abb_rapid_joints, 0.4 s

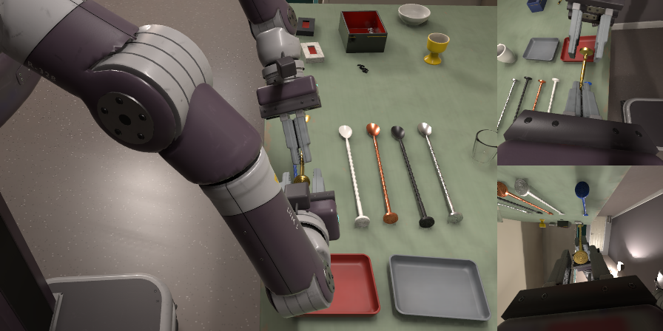R joints 24 79 24 51 -109 -82 12, 517 -159 126, 17 95 -26, -97 11 -23, 36. L joints -15 56 38 58 89 40 15, 526 -88 112, 16 -71 -69, -95 8 -30, 6. Torso joints 878. Camera 405 -674 665, 4 72 -70, 100 -6 0
T_ROB_R: MoveAbsJ [23.6,78.7,24.0,50.8,-108.6,-82.4,12.1], vmax, fine, tool0;
T_ROB_R: g_MoveTo 35.9;
T_ROB_L: MoveAbsJ [-15.4,56.4,38.3,57.8,88.8,39.8,14.7], vmax, fine, tool0;
T_ROB_L: g_MoveTo 6.4;
Set_torso [877.7];

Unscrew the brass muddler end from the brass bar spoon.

T_ROB_R: MoveAbsJ [23.6,81.0,18.1,55.7,-108.8,-81.9,61.0], vmax, fine, tool0;
T_ROB_L: MoveAbsJ [-15.4,56.3,38.3,57.8,88.8,39.8,14.7], vmax, fine, tool0;
T_ROB_L: g_MoveTo 0.2;
